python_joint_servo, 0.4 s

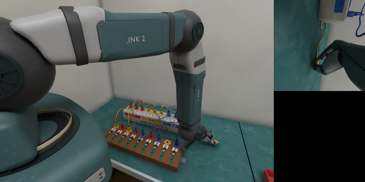R joints 10 80 93 -52 -63, 656 -131 14, 45 -63 -64, 82 58 0, 1, tips 15 35 124, 16 60 125, 6 44 69. Torso joints 798. Base. Camera 62 -236 508, 64 66 -39, 70 -71 -6
arm.servo_j([0.178, 1.391, 1.621, -0.906, -1.102])
arm.gripper.move(0.001)
arm.move_thumb(0.015, 0.035, 0.124)
arm.move_index(0.016, 0.060, 0.125)
arm.move_middle(0.006, 0.044, 0.069)
torso.move(0.798)
base.move(0.000, 0.000, 0.000)

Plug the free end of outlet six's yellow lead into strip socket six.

arm.servo_j([0.189, 1.285, 1.639, -0.683, -0.899])
arm.gripper.move(0.000)
arm.move_thumb(0.015, 0.039, 0.122)
arm.move_index(0.016, 0.056, 0.124)
arm.move_middle(0.006, 0.044, 0.066)
